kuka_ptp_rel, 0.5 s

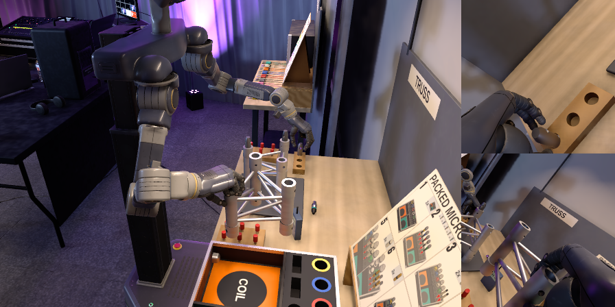R joints 89 39 -25 92 98 -113 -58, 339 -419 295, 35 36 -86, 61 61 51, 30, tips 16 21 124, 23 68 125, 5 65 125, -10 43 56, -22 42 51. L joints 78 54 -97 91 51 -48 4, 502 306 70, 0 0 -100, -97 25 0, 34, tips 15 -22 124, 24 -71 125, 6 -71 125, -10 -40 66, -21 -39 60. Torso joints 608. Base. Camera 500 -1184 861, -18 85 -49, 98 20 -2

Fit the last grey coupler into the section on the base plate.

R: GRIP(15.5)
R: SET_middle({middle_x 1.0, middle_y -0.1, middle_z -0.2})
L: PTP_REL {A1 0.02, A2 -0.10, A3 -0.06, A4 -0.04, A5 -0.10, A6 0.07, A7 0.00}
L: GRIP(24.7)
L: SET_thumb({thumb_x -0.1, thumb_y -5.8, thumb_z 0.0})
L: SET_index({index_x 0.0, index_y 5.1, index_z 0.0})
L: SET_middle({middle_x 0.0, middle_y 5.1, middle_z 0.0})
